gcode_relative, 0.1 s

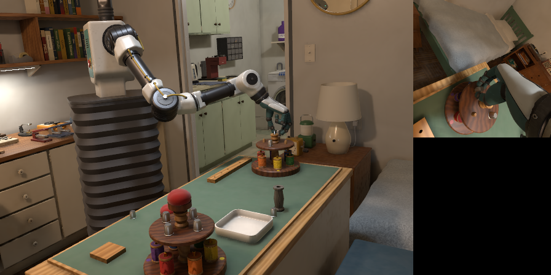R 499 -494 147, 0 0 -100, 89 -46 0, 13, tips 16 33 125, 24 60 126, 6 61 125, -10 41 59, -22 41 53. Base. Camera -271 -1670 479, 37 90 -24, 92 -39 -7

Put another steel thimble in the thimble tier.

G91 G1 X0.3 Y-0.1 Z-3.8 A0.0 B0.0 C0.0 S0.0
